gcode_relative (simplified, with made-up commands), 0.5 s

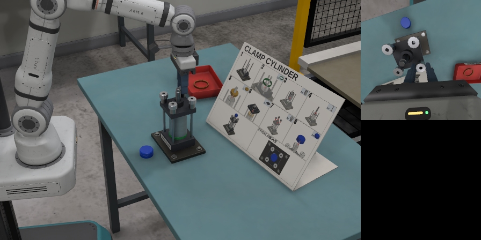R 533 -55 193, 0 0 -100, -15 99 0, 25. Camera 336 -1386 1027, 12 81 -58, 99 -14 0

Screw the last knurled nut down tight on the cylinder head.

G91 G1 X0.5 Y0.7 Z-0.3 A0.0 B0.0 C-0.5 S40.9
